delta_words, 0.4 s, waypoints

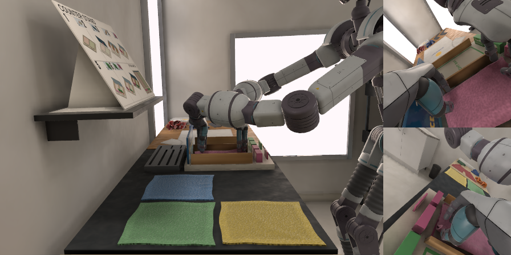R 225 361 1409, 0 100 -1, -7 -1 -100, 28, tips 21 34 153, 30 82 155, 6 82 155. L 38 360 1416, -1 100 1, -6 0 -100, 27, tips 21 -34 153, 30 -82 155, 6 -82 154. Base. Camera 434, -1 18 98, 100 4 0

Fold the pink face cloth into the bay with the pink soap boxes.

R up 4 near 1 tipaway 0 open 1t500500500i500500500m500500500 L up 3 near 1 tipaway 0 open 1t500501500i500500500m500498500 B500500500
